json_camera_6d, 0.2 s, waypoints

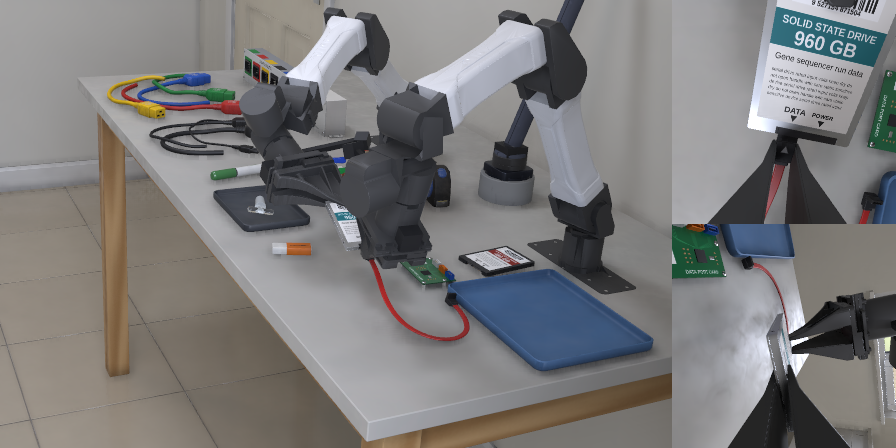R 18 -28 1480, 46 65 -60, 19 -73 -66, 6. L 47 37 1402, -19 75 64, 92 -8 37, 13. Camera 641, 6 -92 -38
{"right": {"position": [0.018, -0.028, 1.480], "rotation": [0.866, -0.193, 0.461, 0.186, -0.732, -0.655], "gripper": 0.006}, "left": {"position": [0.047, 0.037, 1.402], "rotation": [-0.332, -0.661, 0.673, 0.924, -0.083, 0.374], "gripper": 0.013}}

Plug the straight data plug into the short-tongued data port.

{"right": {"position": [0.018, -0.027, 1.481], "rotation": [0.867, -0.190, 0.461, 0.185, -0.736, -0.652], "gripper": 0.000}, "left": {"position": [0.046, 0.036, 1.404], "rotation": [-0.326, -0.649, 0.687, 0.928, -0.081, 0.364], "gripper": 0.003}}
